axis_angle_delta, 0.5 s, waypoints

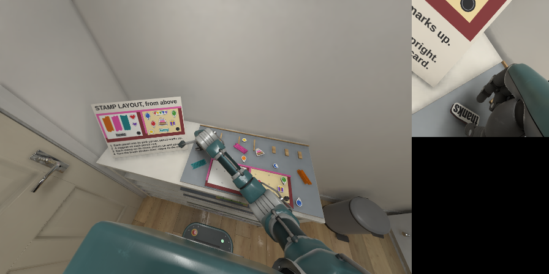R 515 151 52, 0 -1 -100, 88 47 0, 20, tips 15 22 124, 15 71 125, 6 43 74, -10 40 66, -21 39 60. Base. Head 14 54. Camera 125 17 696, 57 14 -81, 24 -97 0

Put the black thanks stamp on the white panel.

position: 0.0 0.1 -2.7; rotation: 0.53 -0.28 0.80 1.0; gripper: 2.0; thumb: 0.0 0.1 0.0; index: 0.0 0.0 0.0; middle: 0.0 0.0 0.0; ring: 0.0 0.0 0.0; little: 0.0 0.0 0.0
